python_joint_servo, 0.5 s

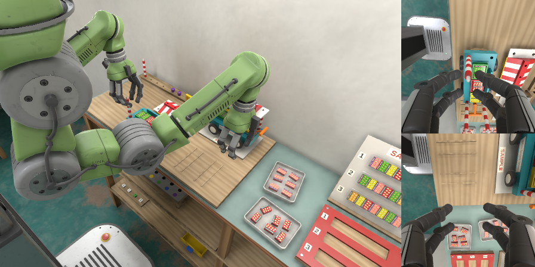R joints 18 -18 81 54 108 161 89, 465 -321 170, 0 0 -100, 100 2 0, 51, tips 18 -33 147, 18 34 147, -18 33 147, -18 -33 147. L joints -10 -43 89 71 76 -152 -99, 396 89 163, 0 -20 -98, 100 4 -1, 21, tips 18 18 146, 18 -19 146, -18 -17 147, -18 16 147. Torso joints 750. Base. Camera -24 -585 732, 56 46 -69, 66 -75 4
right.servo_j([0.312, -0.308, 1.420, 0.938, 1.890, 2.817, 1.559])
right.gripper.move(0.051)
right.move_thumb(0.018, -0.033, 0.147)
right.move_index(0.018, 0.034, 0.147)
right.move_middle(-0.018, 0.033, 0.147)
right.move_ring(-0.018, -0.033, 0.147)
left.servo_j([-0.181, -0.755, 1.560, 1.237, 1.324, -2.647, -1.726])
left.gripper.move(0.021)
left.move_thumb(0.018, 0.018, 0.146)
left.move_index(0.018, -0.019, 0.146)
left.move_middle(-0.018, -0.017, 0.147)
left.move_ring(-0.018, 0.016, 0.147)
torso.move(0.750)
base.move(0.000, 0.000, 0.000)

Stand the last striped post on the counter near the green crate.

right.servo_j([0.312, -0.313, 1.428, 0.931, 1.904, 2.802, 1.572])
right.gripper.move(0.050)
left.servo_j([-0.180, -0.752, 1.615, 1.225, 1.427, -2.752, -1.614])
left.gripper.move(0.019)
left.move_thumb(0.018, 0.017, 0.146)
left.move_index(0.018, -0.018, 0.146)
left.move_middle(-0.018, -0.018, 0.147)
left.move_ring(-0.018, 0.018, 0.147)
